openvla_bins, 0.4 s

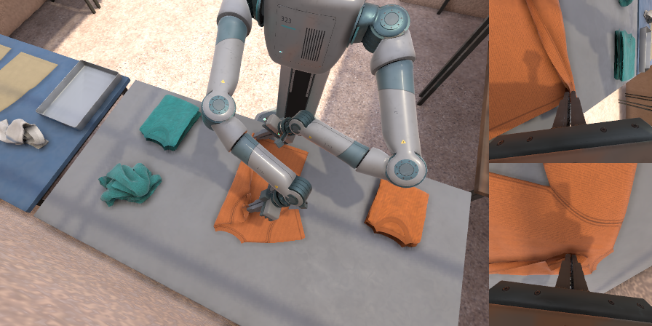R 25 171 959, -51 34 79, -30 80 -53, 3. L 58 -115 1090, -54 9 84, -74 -52 -43, 4. Base. Camera 979, -6 -40 -91

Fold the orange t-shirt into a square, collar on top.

128 128 128 129 129 128 1 128 128 128 128 128 128 0 128 128 128
